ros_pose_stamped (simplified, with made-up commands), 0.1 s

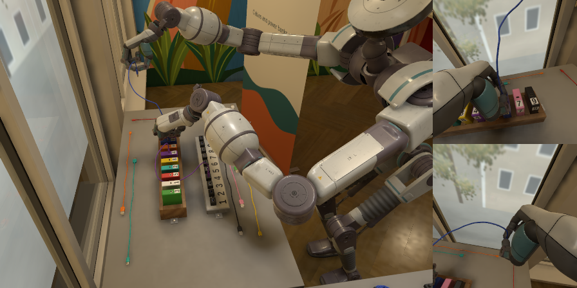R 943 -316 296, 12 36 -93, 98 -17 6, 0, tips 24 45 134, 28 67 136, 9 56 78. L 842 -104 112, 12 -36 -93, -98 -17 -6, 0, tips 24 -47 133, 28 -67 137, 9 -56 79. Base. Camera 811 942 880, -12 -78 -61, -99 15 0
right_pose: {position: {x: 0.9427, y: -0.3159, z: 0.2959}, orientation: {x: -0.745, y: -0.638, z: -0.165, w: 0.099}}
right_gripper: {position: 0.0000}
right_thumb: {thumb_x: 0.0243, thumb_y: 0.0453, thumb_z: 0.1338}
right_index: {index_x: 0.0276, index_y: 0.0671, index_z: 0.1361}
right_middle: {middle_x: 0.0088, middle_y: 0.0564, middle_z: 0.0781}
left_pose: {position: {x: 0.8422, y: -0.1045, z: 0.1116}, orientation: {x: 0.747, y: -0.637, z: 0.163, w: 0.098}}
left_gripper: {position: 0.0000}
left_thumb: {thumb_x: 0.0235, thumb_y: -0.0468, thumb_z: 0.1335}
left_index: {index_x: 0.0278, index_y: -0.0667, index_z: 0.1366}
left_middle: {middle_x: 0.0087, middle_y: -0.0557, middle_z: 0.0788}
base: {forward: 0.0000, left: 0.0000, turn_left: 0.000}

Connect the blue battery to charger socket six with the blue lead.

right_pose: {position: {x: 0.9435, y: -0.3157, z: 0.2955}, orientation: {x: -0.746, y: -0.638, z: -0.164, w: 0.100}}
right_thumb: {thumb_x: 0.0284, thumb_y: 0.0696, thumb_z: 0.1184}
right_index: {index_x: 0.0325, index_y: 0.0443, index_z: 0.1196}
right_middle: {middle_x: 0.0088, middle_y: 0.0564, middle_z: 0.0780}
left_pose: {position: {x: 0.8428, y: -0.1042, z: 0.1065}, orientation: {x: 0.747, y: -0.637, z: 0.161, w: 0.098}}
left_gripper: {position: 0.0004}
left_thumb: {thumb_x: 0.0275, thumb_y: -0.0715, thumb_z: 0.1183}
left_index: {index_x: 0.0327, index_y: -0.0429, index_z: 0.1192}
left_middle: {middle_x: 0.0088, middle_y: -0.0557, middle_z: 0.0787}
base: {forward: 0.0000, left: -0.0001, turn_left: 0.000}
